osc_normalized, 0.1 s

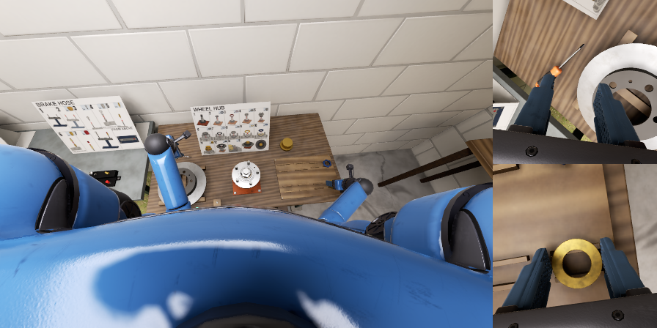R 403 -464 23, 37 6 -93, 17 -99 0, 54. L 425 350 246, 39 16 -91, -77 -48 -41, 44. Base. Camera 89 5 917, 40 3 -92, 8 -100 0

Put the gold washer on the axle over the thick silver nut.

[0.001, 0.000, 0.066, 0.000, 0.000, 0.000, 0.06, 0.000, 0.000, 0.000, 0.000, 0.000, 0.000, 0.06, 0.000, 0.000, 0.000]
